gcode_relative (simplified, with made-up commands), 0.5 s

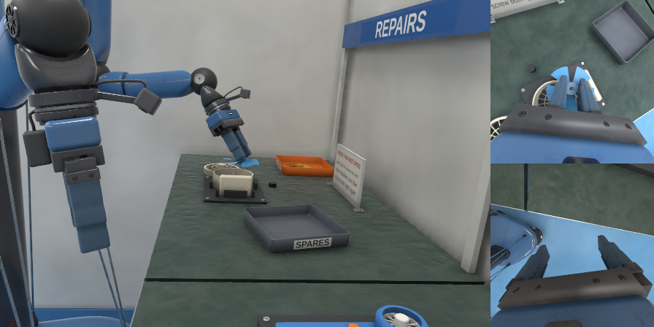R 450 -442 147, 17 -2 -98, 62 -78 12, 94. L 500 185 110, 58 -19 -79, -31 -95 1, 23. Base. Camera 700 -825 335, -18 95 -24, 98 20 7

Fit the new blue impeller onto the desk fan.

T2 G91 G1 X-22.8 Y29.9 Z-24.0 A0.0 B-0.5 C3.1 S0.0
